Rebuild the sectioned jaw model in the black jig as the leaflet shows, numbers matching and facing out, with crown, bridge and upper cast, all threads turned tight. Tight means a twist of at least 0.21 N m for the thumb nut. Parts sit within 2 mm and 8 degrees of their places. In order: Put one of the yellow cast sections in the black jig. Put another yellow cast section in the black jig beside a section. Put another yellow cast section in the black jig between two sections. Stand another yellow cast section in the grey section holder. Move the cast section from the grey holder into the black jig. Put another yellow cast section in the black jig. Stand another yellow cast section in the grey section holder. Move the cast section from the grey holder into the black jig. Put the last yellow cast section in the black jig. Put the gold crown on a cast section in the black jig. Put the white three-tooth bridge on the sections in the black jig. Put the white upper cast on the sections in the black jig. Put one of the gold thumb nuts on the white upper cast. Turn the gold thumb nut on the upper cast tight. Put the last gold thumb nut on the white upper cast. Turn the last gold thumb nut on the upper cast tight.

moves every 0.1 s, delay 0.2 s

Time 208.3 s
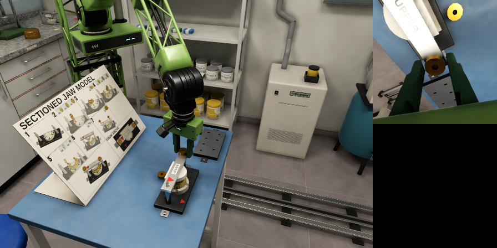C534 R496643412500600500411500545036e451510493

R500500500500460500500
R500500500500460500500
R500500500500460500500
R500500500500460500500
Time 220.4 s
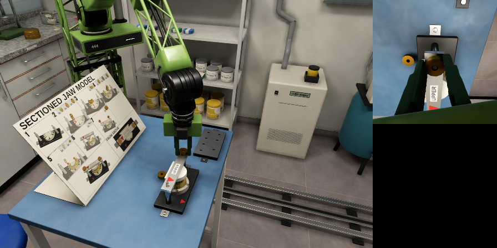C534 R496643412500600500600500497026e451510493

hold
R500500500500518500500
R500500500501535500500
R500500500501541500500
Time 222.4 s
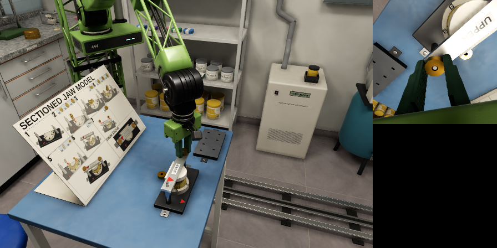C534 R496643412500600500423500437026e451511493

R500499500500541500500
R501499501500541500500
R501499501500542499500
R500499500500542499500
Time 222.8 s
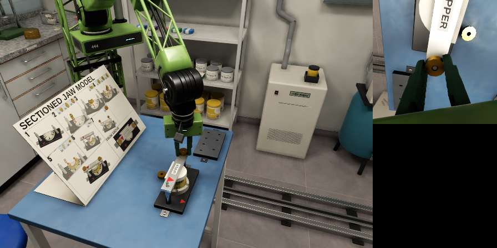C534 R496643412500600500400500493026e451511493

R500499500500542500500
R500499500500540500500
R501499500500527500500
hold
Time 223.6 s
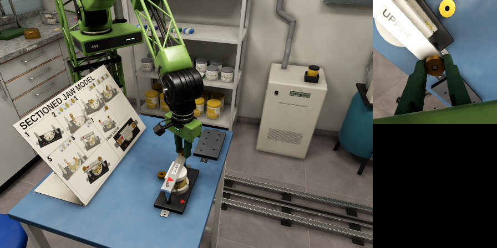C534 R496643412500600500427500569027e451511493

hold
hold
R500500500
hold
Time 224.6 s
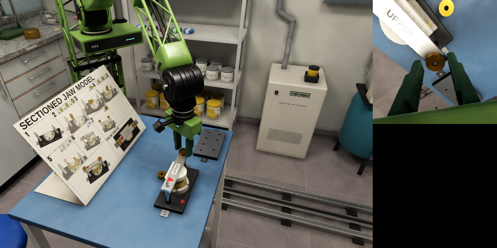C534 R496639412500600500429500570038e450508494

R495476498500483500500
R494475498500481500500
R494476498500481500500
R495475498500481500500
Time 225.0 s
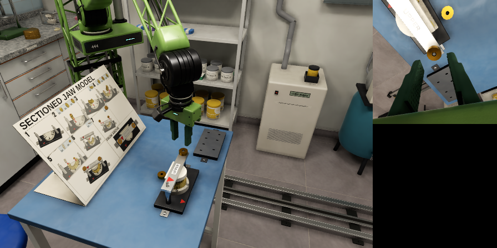C534 R495628412500600500417500556038e448501496

R494476498500481500500
R494480497501481500500
R494485497501481500500
R494491498500481500500
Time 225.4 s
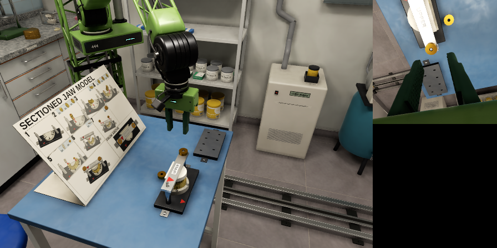C534 R492618411500600500405500530038e445495498

R494497498500481500500
R494502498500481500500
R495507497500481500500
R496509498500481500500
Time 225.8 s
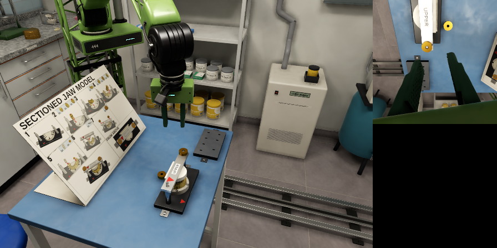C534 R490613410500600500400500502038e443493499

R496511499500481500500
R496514499500481500500
R496516499500481500503
R496519498500481500503
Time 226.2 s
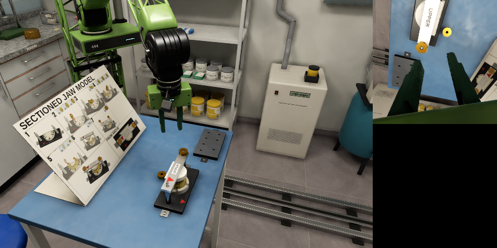C534 R488617409500600500404500474038e442495497

R496522498500481500503
R496525498500481500500
R496527499500481500500
R496527498499481500500
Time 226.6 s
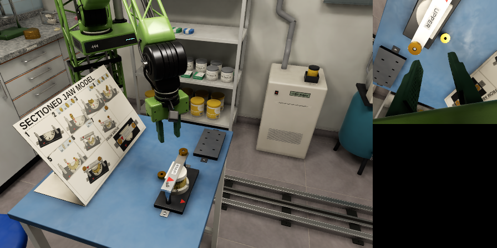C534 R486625408500600501415501447041e442499495

R496528499499481500500
R496528499500481500500
R496528499500481500500
R495528498500481500500
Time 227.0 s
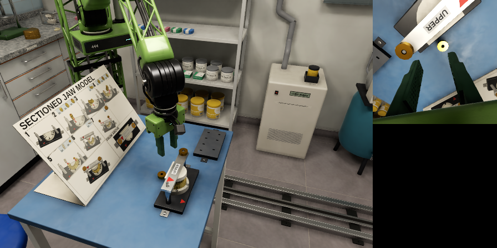C534 R484637408500600500434500425041e442505491

R496528498500482500500
R496524498500484500500
R497520499500486500500
R498511499500492500500
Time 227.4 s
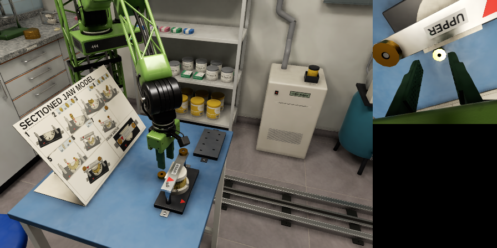C534 R482649407500600500457500410041e443513488

hold
hold
R497507502
R494514503499500499500
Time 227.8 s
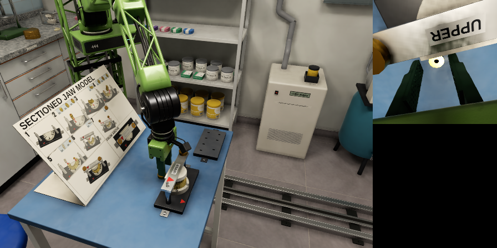C534 R481654407500600501469501405041e443517486

R492516503
R494514502
R497514501
R499513501500500500489
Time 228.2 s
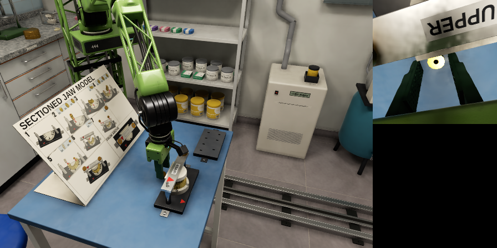C534 R479659408501600500469500405041e442518485

R500508500
R500504500
hold
R500500500500500500469
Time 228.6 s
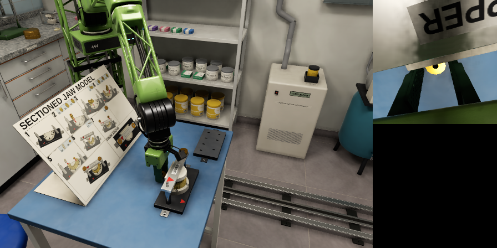C534 R478664408501600500469500405033e442521484

R500500500
hold
hold
hold
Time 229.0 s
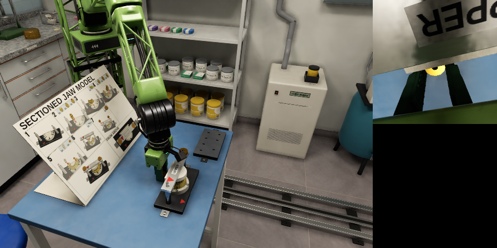C534 R478664408501600500469500405028e442521484

hold
R500490500
R500480500
R500473499500497500500
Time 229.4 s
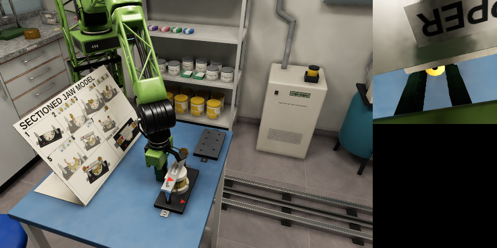C534 R478664408501600500469500405027e442521484

R501475498500493501500
R501478497500488501500
R501478496500484500500
R501477495500482500500
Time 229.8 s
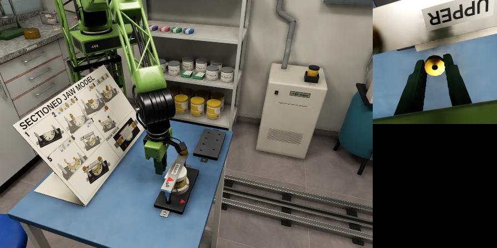C534 R478655407500600500474500403027e441515486

R501476495500481500500
R501476495500481500500
R501476495500481500500
R501478494500482500500
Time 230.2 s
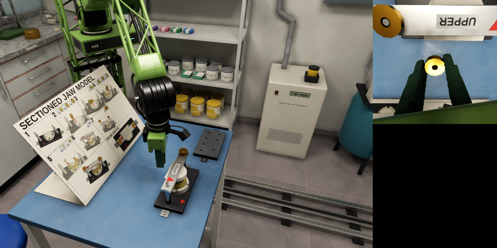C534 R479645406500600500499500400027e440510488

R502480493500482500500
R502482492500481500500
R502484491500481500500
R503486489500482500500
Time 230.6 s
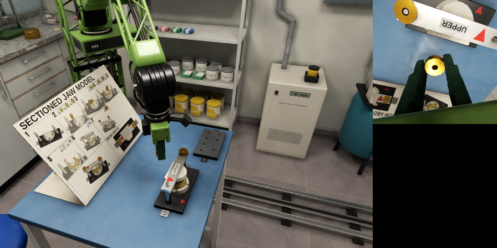C534 R479635403500600500527499404027e439506489

R504487485500482500500
R505491482500481500500
R505495480500481500500
R505499479499482500500
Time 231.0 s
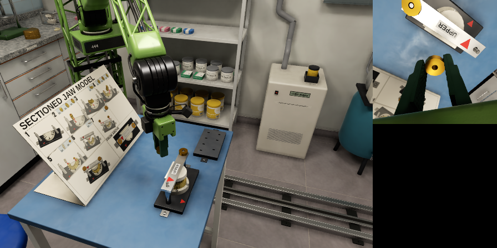C534 R481629398500600500553500415027e439507489

R504500480499482500500
R504502481500482500500
R505504481500481500500
R505508482499481500500
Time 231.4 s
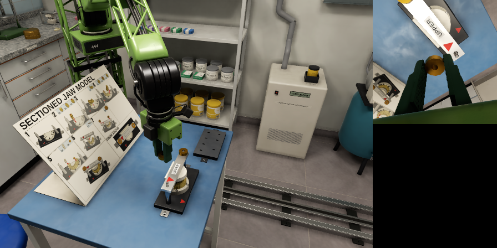C534 R483628390500600500574500433027e439515485

R504510484499482500500
R503512487500484500500
R502513490500486500500
R501516495500492500500
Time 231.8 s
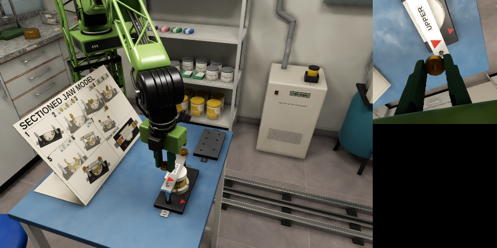C534 R485630382500600500590500456027e440527481

R501516498
R501512499
hold
hold
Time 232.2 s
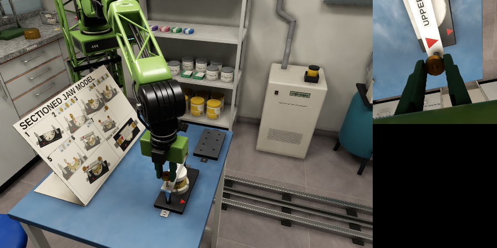C534 R485637379500600500595500468027e441535479

hold
R500503500
R499506500500499500500
R500507499
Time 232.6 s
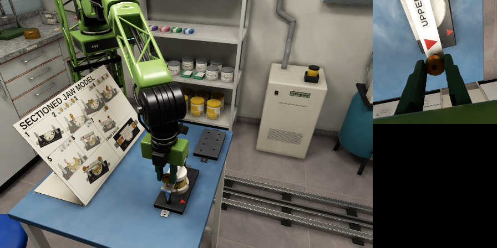C534 R486638379500600500595500468027e441536479

R500506499
hold
hold
hold
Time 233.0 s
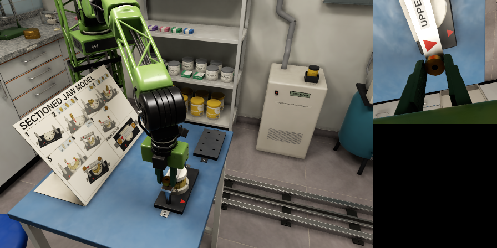C534 R485640379500600500595500469027e441538478

R500502500
R500505500
hold
hold
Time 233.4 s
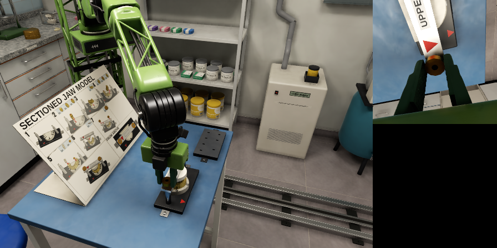C534 R485641379500600500595500469027e441538478

R500501500
R500501500500503500500
R500501500500517500500
R500501500500532500500
R500501500500539500500
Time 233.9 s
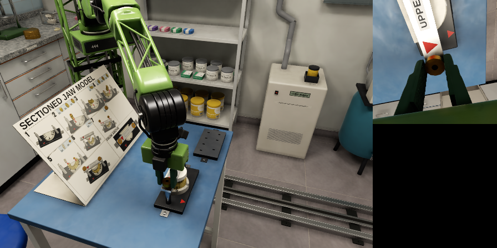C534 R485642379500600500594500467027e441539478

R500501500500540500500
R500501500500541500500
R500501500500541500500
R500501500500540500500
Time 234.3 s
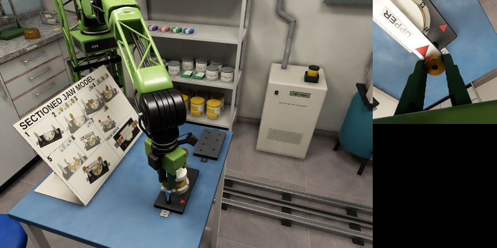C534 R485642379500600500565500424027e441538478

R500500500500540500500
R500500500500541499500
R500500500500541499500
R500500500500540500500
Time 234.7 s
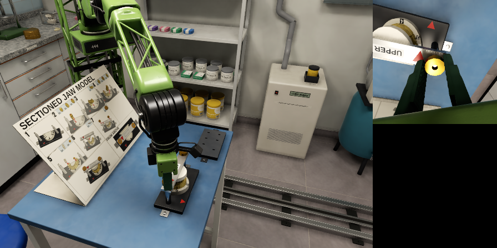C534 R485642379500600500510500401027e441539478

R500500500500540500500
R500500500500540500500
R500500500500540500500
R500500500500541500500
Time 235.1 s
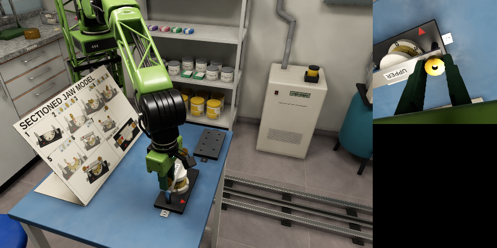C534 R485642379500600500452500412027e441538478

R500500500500541500500
R500500500500540500500
R500500500500540500500
R500500500500540499500
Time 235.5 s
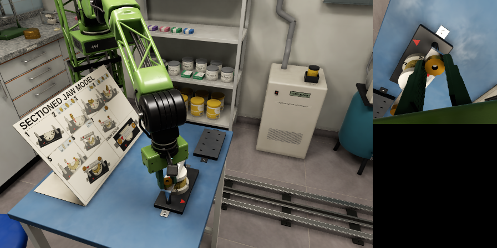C534 R485642379500600500411500455027e441538478

R500500500500540499500
R500500500500541500500
R500500500500541500500
R500500500500540499500
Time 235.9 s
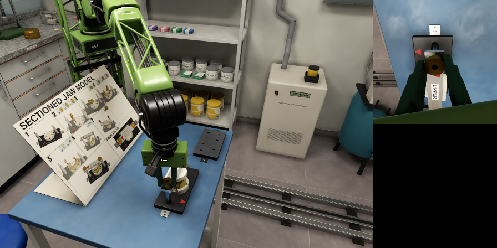C534 R485642379500600500401500513027e441538478

R500500500500540499500
R500500500500541499500
R500500500500541499500
R500500500500540499500
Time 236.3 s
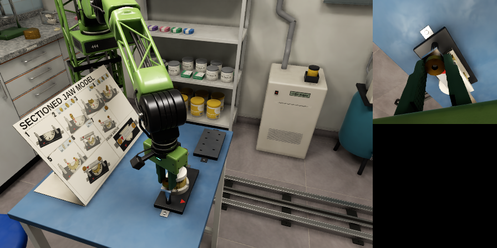C534 R485642379500600500426500567027e441538478

R500500500500540500500
R500500500500540500500
R500500500500541500500
R500500500500541500500
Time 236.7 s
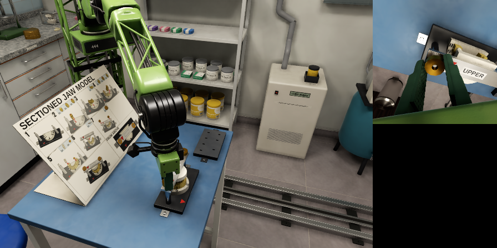C534 R485642379500600500478500597027e441539478

R500500500500540500500
R500500500500540500500
R500500500500540500500
R500500500500539500500
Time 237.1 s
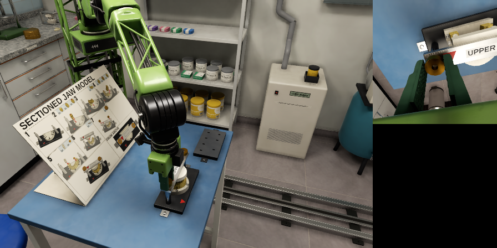C534 R485642379500600500537500593027e441539478

R500500500500526500500
R500500500500510500510
R500500500500502500508
hold
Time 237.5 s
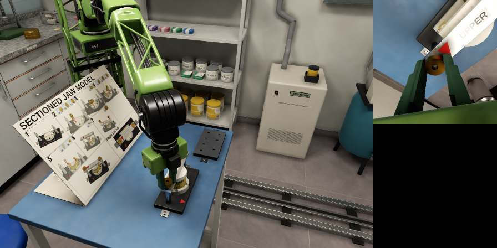C534 R485642379500600500578500562027e441539478

hold
R500500500500498500500
R500500500500484500500
R500500500500469500500
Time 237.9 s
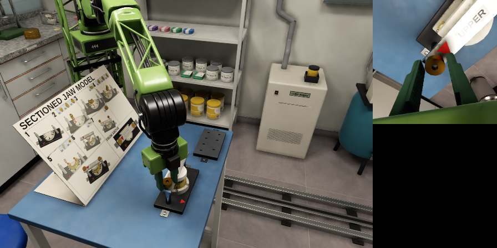C534 R485642379500600500579500561036e441539478

R500500500500461500500
R500500500500460500500
R500500500500460500500
R500500500500459500500
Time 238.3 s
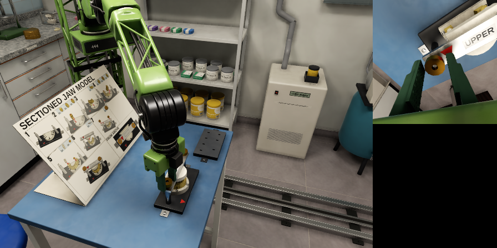C534 R485642379500600500551500586036e441539478

R500500500500459500500
R500500500500460500500
R500500500500460500500
R500500500500460500500
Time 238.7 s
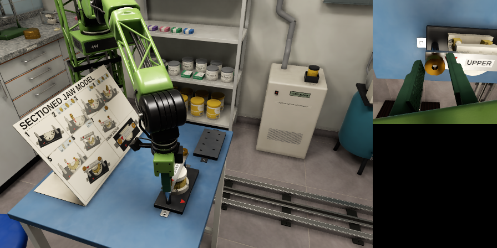C534 R485642379500600500493500600036e441539478

R500500500500460500500
R500500500500459500500
R500500500500459500500
R500500500500460500500
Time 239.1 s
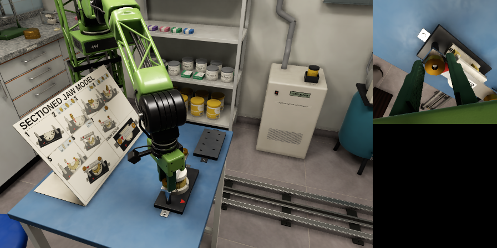C534 R486642379500600500438500578036e441539478

R500500500500460500500
R500500500500460500500
R500500500500460500500
R500500500500460500500
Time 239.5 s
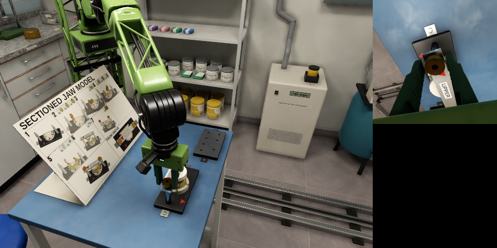C534 R486642379500600500404500529036e441539478

R500500500500459500500
R500500500500459500500
R500500500500460500500
R500500500500460500500
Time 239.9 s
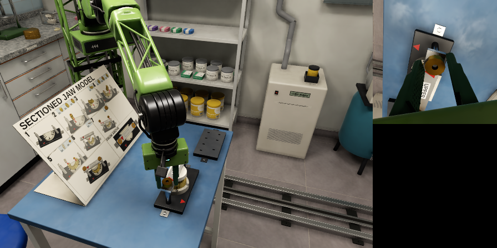C534 R486642379500600500405500469036e441539478

R500500500500460500500
R500500500500460500500
R500500500499460500500
R500500500499459500500
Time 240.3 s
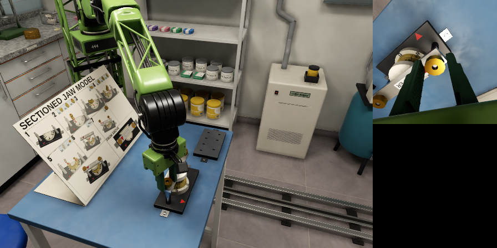C534 R486642379500600500439500421036e441539478

R500500500500459500500
R500501500500460500500
R500500500500460500500
R500499500500460500500
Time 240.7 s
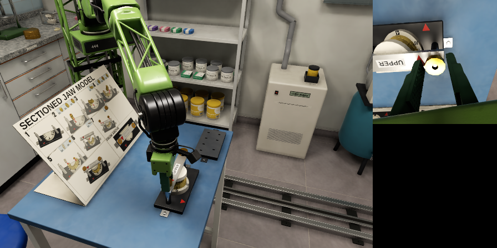C534 R486642379501600500495500400036e441538478

R500500500500460500500
R500501500500460500500
R500499500499459500500
R500500500499459500500
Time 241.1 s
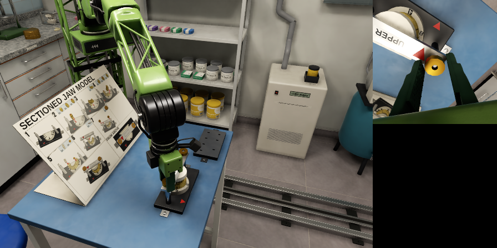C534 R486642379501600500552500415036e441539478

R500500500500460500500
R500500500500460501500
R500501500500469500500
R500500500500485500500
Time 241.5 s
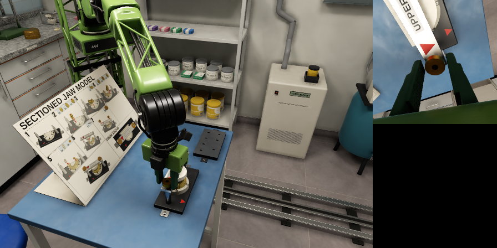C534 R486642379501600500592499460036e441538478

R499500500500496500500
hold
R500499500500500500496
R500500500
